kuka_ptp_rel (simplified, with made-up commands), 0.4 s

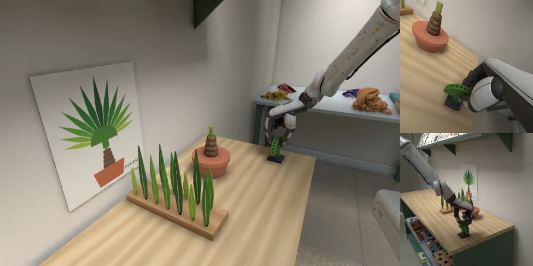R joints 63 25 115 59 31 -108, 409 -458 887, 1 0 -100, 93 -36 0, 13, tips 22 49 176, 33 83 178, 9 84 178, -14 58 83, -30 58 75. Torso joints 539. Base. Camera 490 480 1315, 24 -88 -40, -96 -26 -1

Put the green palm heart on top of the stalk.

PTP_REL {A1 -2.09, A2 -4.26, A3 -1.24, A4 -10.17, A5 2.32, A6 11.56}
GRIP(0.0)
SET_ring({ring_x 0.4, ring_y 2.0, ring_z -1.7})
SET_little({little_x -0.4, little_y 1.2, little_z -1.0})
